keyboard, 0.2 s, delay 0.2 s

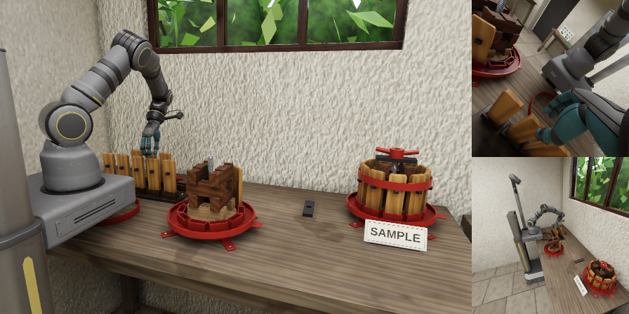R -294 273 1084, 0 100 0, -34 0 -94, 27, tips 13 19 105, 20 59 105, 6 59 105. Base. Camera 444, 0 26 97, 100 0 0

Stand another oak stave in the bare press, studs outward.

> d1 f8 x1
